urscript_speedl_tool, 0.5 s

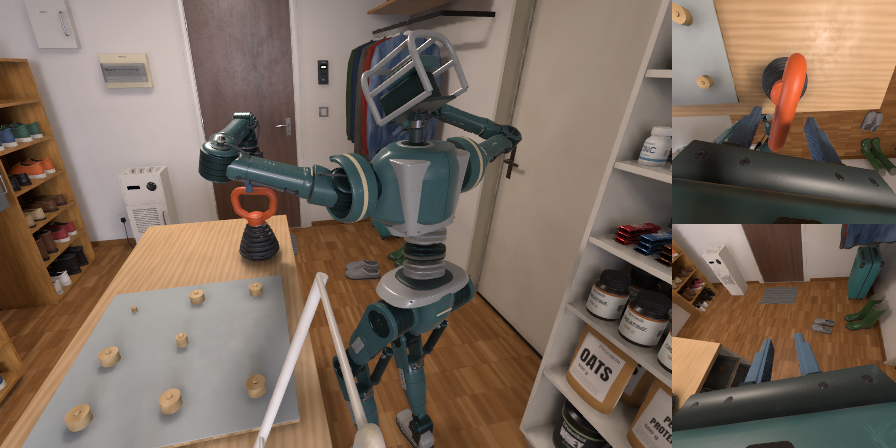R 264 258 1465, -44 57 70, 85 1 53, 30. L -286 366 1104, 1 100 -1, 7 1 100, 60. Base. Camera 632, 0 42 91, 100 1 0

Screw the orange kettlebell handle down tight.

speedl(in_tool([0.000, 0.000, 0.000, 0.00, 0.00, 0.00]), a=5) # right
rq_move(186) # right
speedl(in_tool([0.000, 0.000, 0.043, -0.01, 0.01, 0.02]), a=5) # left
rq_move(115) # left
set_base([0.000, 0.000, 0.000])
